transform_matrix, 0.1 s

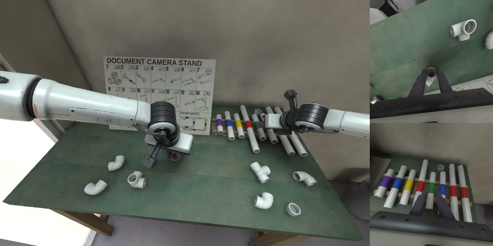R 542 -445 77, 62 -17 -77, -26 -96 0, 36. L 457 -31 72, 25 -10 -96, 44 90 2, 33. Base. Head -10 44. Camera 151 -14 537, 71 -12 -69, -17 -98 0
right matrix: 0.742 -0.263 0.616 0.542 -0.199 -0.965 -0.172 -0.445 0.640 0.005 -0.769 0.077; gripper: 0.036
left matrix: -0.866 0.436 0.246 0.457 0.425 0.900 -0.099 -0.031 -0.265 0.019 -0.964 0.072; gripper: 0.033
base: 0.000 0.000 0.000
head: -0.174 0.767

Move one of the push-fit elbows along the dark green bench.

right matrix: 0.742 -0.263 0.616 0.542 -0.199 -0.965 -0.171 -0.445 0.640 0.004 -0.769 0.077
left matrix: -0.802 0.552 0.229 0.438 0.535 0.834 -0.140 -0.079 -0.268 0.010 -0.963 0.072; gripper: 0.023
